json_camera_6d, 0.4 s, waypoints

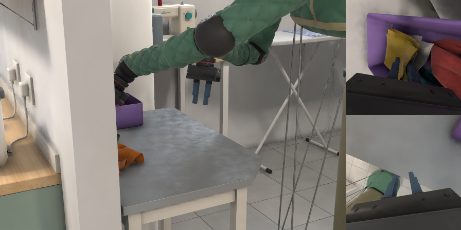R 96 -49 1737, -12 99 6, -87 -13 47, 30. L -274 -7 1764, -60 80 -6, 67 54 51, 20. Base. Camera 560, -2 -96 -30
{"right": {"position": [0.096, -0.049, 1.737], "rotation": [-0.471, -0.009, -0.882, -0.873, -0.133, 0.468], "gripper": 0.030}, "left": {"position": [-0.274, -0.007, 1.764], "rotation": [-0.437, -0.263, 0.861, 0.674, 0.538, 0.506], "gripper": 0.020}, "base": [0.000, 0.000, 0.000]}

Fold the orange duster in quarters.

{"right": {"position": [0.096, -0.049, 1.737], "rotation": [-0.471, -0.009, -0.882, -0.873, -0.134, 0.468], "gripper": 0.030}, "left": {"position": [-0.253, -0.025, 1.770], "rotation": [-0.436, -0.263, 0.861, 0.674, 0.538, 0.506], "gripper": 0.023}, "base": [0.000, 0.000, 0.000]}
